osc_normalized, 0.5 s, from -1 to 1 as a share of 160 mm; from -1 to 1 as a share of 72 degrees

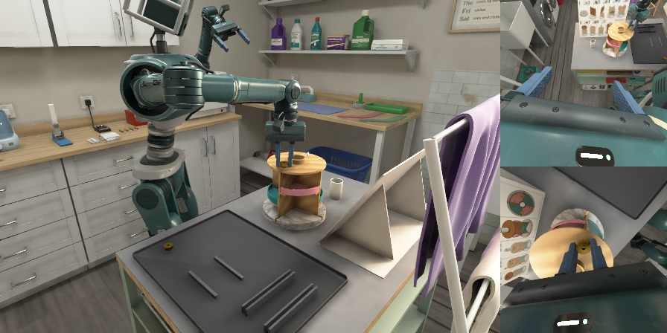R 452 -296 208, 0 1 -100, -100 7 0, 24. L 276 283 538, 61 -48 -63, -75 -61 -26, 110. Base. Camera 381 -1131 532, -4 93 -37, 100 3 -1

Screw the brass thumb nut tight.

[0.000, 0.000, 0.000, 0.000, 0.000, -0.133, 0.35, 0.000, 0.000, 0.000, 0.000, 0.000, 0.000, -1.00, 0.000, 0.000, 0.000]
